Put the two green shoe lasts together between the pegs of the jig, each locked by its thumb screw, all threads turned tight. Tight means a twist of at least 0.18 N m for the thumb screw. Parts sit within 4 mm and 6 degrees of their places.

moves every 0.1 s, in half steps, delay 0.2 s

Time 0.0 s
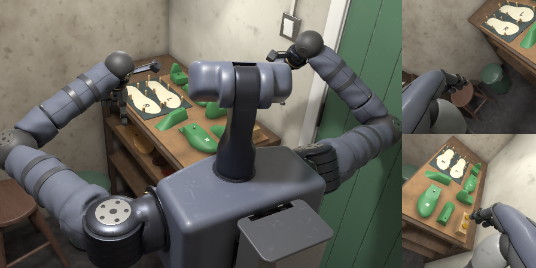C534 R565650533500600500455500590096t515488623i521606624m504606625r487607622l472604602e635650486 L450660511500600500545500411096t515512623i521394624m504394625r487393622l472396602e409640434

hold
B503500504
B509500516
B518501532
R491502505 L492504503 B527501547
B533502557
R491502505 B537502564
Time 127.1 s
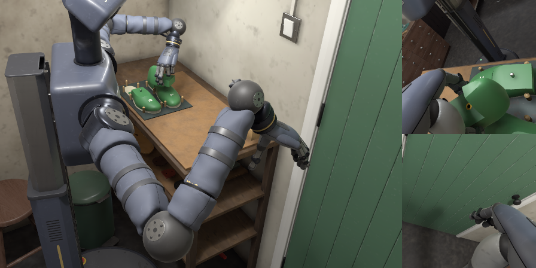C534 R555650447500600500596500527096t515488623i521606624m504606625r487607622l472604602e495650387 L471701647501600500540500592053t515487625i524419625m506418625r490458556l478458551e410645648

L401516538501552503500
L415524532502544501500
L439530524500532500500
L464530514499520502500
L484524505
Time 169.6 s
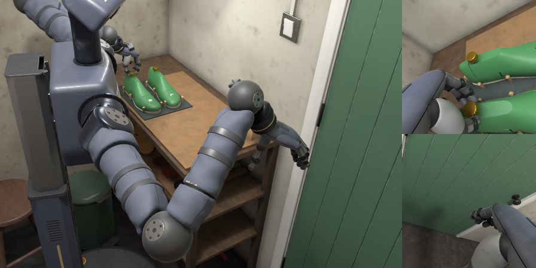C534 R555650447500600500596500527096t515488623i521606624m504606625r487607622l472604602e495650387 L438702659499600499437499422018t515470624i524437626m506436625r490460559l479460553e360614611

L500502500498520499500r499499499l500499499e533464510
L498502499498518499500e528472507
L499500502500518500500e504498502
L499500502502518501500r500498499l500499499
L498500499500520500500
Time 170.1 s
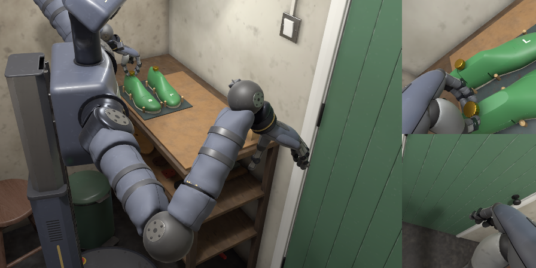C534 R555650447500600500596500527096t515488623i521606624m504606625r487607622l472604602e495650387 L438702659500600500419500441018t515470624i524437625m506436625r490459557l479459552e370600613

L498500499500520500500
L500500500500520500500
L500500500499520502500
L500500500500520500500
L498500499500540500500
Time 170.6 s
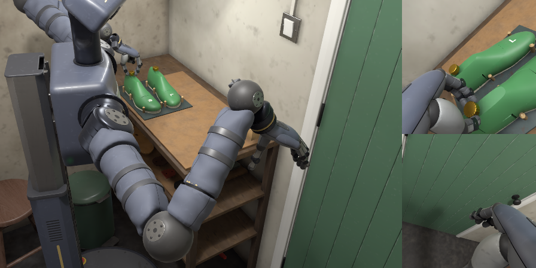C534 R555650447500600500596500527096t515488623i521606624m504606625r487607622l472604602e496650387 L438702660500600500410500456019t515470624i524437625m506437625r490457556l478458551e360613611

L498500499500568500500
L500500500500586500500
L500502500499598502500
L500500500499606502500
L500500500500610500500
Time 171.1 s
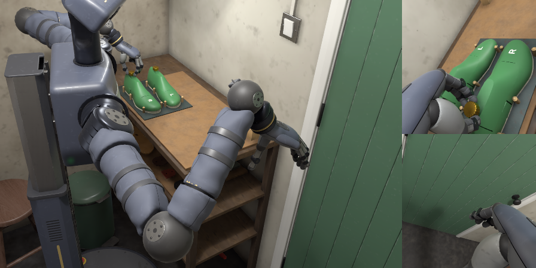C534 R555650447500600500596500527096t515488623i521606624m504606625r487607622l472604602e496650387 L438702660500600500401500513019t515470624i524437625m506437625r490457556l478458551e357633614

L500500500500610500500
L500500500502610501500
L500500500502610501500
L501500498501610503500
L501500498501602503500
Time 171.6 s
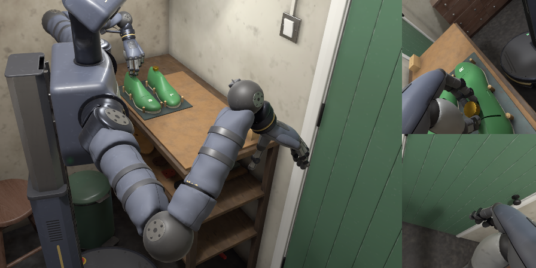C534 R555650447500600500596500527096t515488623i521606624m504606625r487607622l472604602e496650387 L438702660501600500452500588019t515470624i524437626m506437625r490457556l478458551e373640632

L500500500501580503500
L498500499501554503500t500491498i499506499m500504499
L498500499502528501500t500498500i500501500m500501500
L498500499t500501500i500499500m500499500
L498500499500496500500t500502500i500497500m500497500
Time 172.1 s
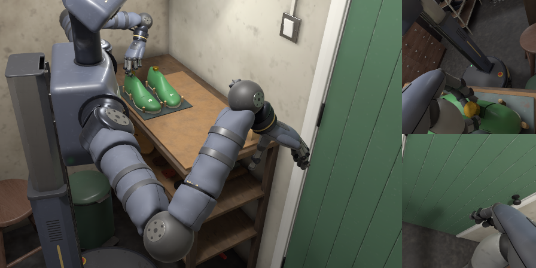C534 R555650447500600500596500527096t515488623i521606624m504606625r487607622l472604602e496650387 L438702660500600500534500594019t516471624i524437626m506437625r490457556l478458551e387640640

L498500499499486502500t500503500i500496500m500496500
L498500499499478502500m500496500
L500500500500464500500t500502500
L500500500501430498500i500498500r500501502l500501501
L498500499500402500500m500499500r500503503l501503503e443500467
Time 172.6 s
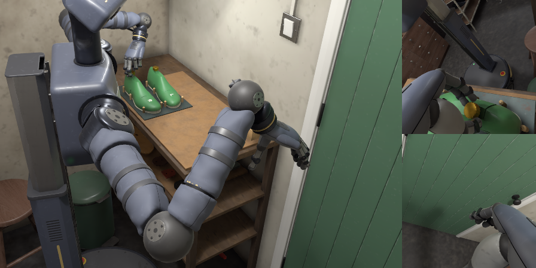C534 R555650447500600500596500527096t515488623i521606624m504606625r487607622l472604602e496650387 L438702660500600500523500597027t515474624i524432626m506432625r490457556l478458551e386640640

L496500500500390500500r500501505l500501504
L497500501501388498500r500501503l500501503
L498498499501388498500r500499505l500501506
L499498497500388500500r500501505
L499500497500388500500r500501505
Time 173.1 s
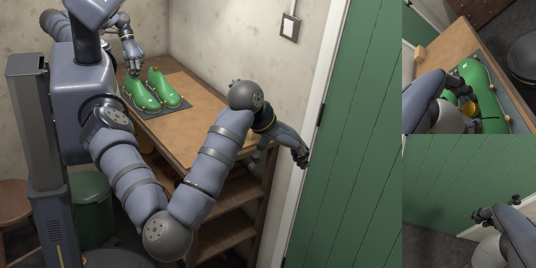C534 R555650447500600500596500527096t515488623i521606624m504606625r487607622l472604602e495650387 L438702660499600500434500575029t515475624i524431626m506431625r490459560l478460555e371639630

L498500499501392498500
L500498500501404498500
L501498498503414499500
L501500498503432499500
L503500499501456498500e517436493
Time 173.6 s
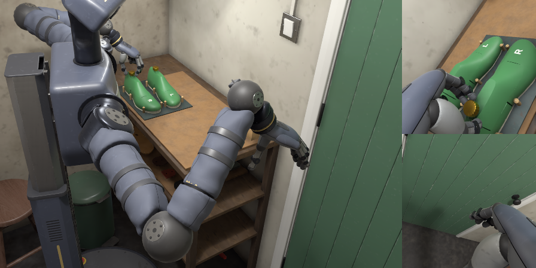C534 R555650447500600500596500527096t515488623i521606624m504606625r487607622l472604602e495650387 L437702660499600499401499486030t515475624i524431626m506431625r490460566l478461559e357629613

L502500501500470500500
L500500500500476500500
L500500500500476500500e533444505
L500500500500476500500e541442507
L501500498500476500500e545446509
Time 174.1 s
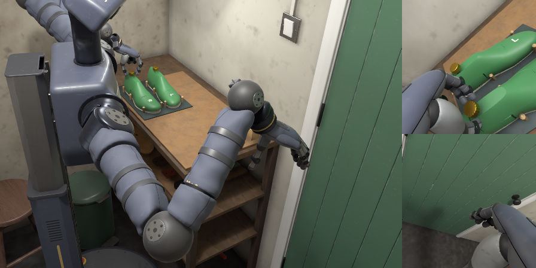C534 R555650447500600500596500527096t515488623i521606624m504606625r487607622l472604602e495650387 L437702660500600500413500450030t515475624i524431626m506431625r490460566l478461559e362610611

L502500496498476499500
L501500498498476499500e478522494
L497500501500468500500e456552490
L497500501500450500500
L499500502502434501500
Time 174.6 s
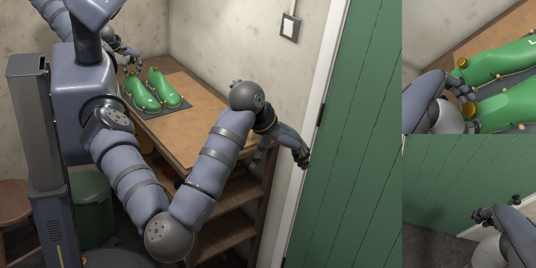C534 R555650447500600500596500527096t515488623i521606624m504606625r487607622l472604602e496650387 L438702659500600499427499432030t515475624i524431626m506431625r490460566l478461559e367603612

L502500501502422501500
L504500502500408500500
L504500502500394500500
L502500501500388500500
L501502498499396502500
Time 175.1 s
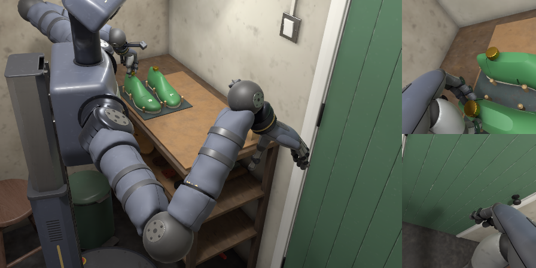C534 R555650447500600500596500527096t515488623i521606624m504606625r487607622l472604602e496650387 L438702660501600500492500400030t515475624i524431626m506431625r490460566l478461559e360622616

L501502498498418504500
L501500498498442504500
L499500497499472502500
hold
hold
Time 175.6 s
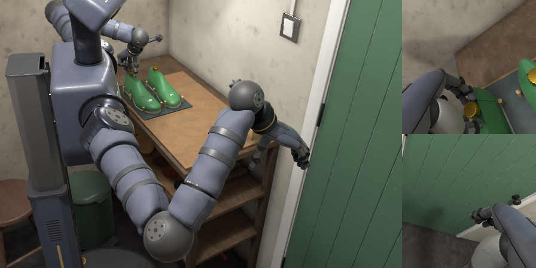C534 R555650447500600500596500527096t515488623i521606624m504606625r487607622l472604602e496650387 L438702660500600501563500423030t515475624i524431626m506431625r490460566l478461559e377631633

hold
Lt500495500i500507499m500505500
L500502500500504500500
L500500500i500507500m500505500
Lt500501500i499500500m500505500
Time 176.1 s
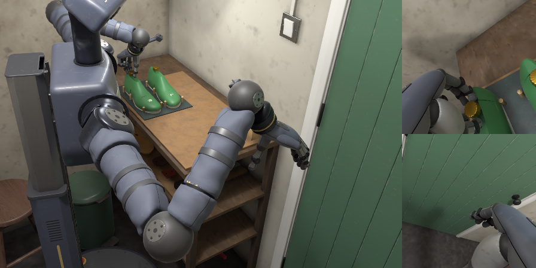C534 R555650447500600500596500527096t515488623i521606624m504606625r487607622l472604602e496650387 L438702660500600500563500423025t515473624i524434626m506433625r490460566l478461559e377632634

Lm500505500
L501500498498504499500t500499500i499503500m500501500
L501500498500522500500t500492499i499506499m500502499r500500499
L500502500500544500500t500489498i499508499m500503498r500500497l501500497e464488473
L498502499500574500500t500489497i499508498m500504498
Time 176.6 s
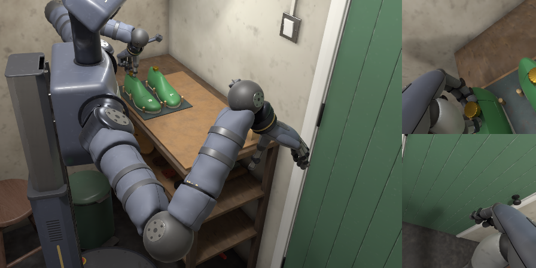C534 R555650447500600500596500527096t515488623i521606624m504606625r487607622l472604602e496650387 L438702660500600500561500421022t515473625i524435626m506437626r490460566l478461559e377631633

L498500499500598500500t500489497m500505498r500500497l501499497
L498502499500608500500t501487496i499509497r500500497l501499497
L499502497500608500500t501486496i499510497m500506498e447456422
L499500497498596499500m500507497r500500497l500500498
L499502497498582499500r500500497l500500498
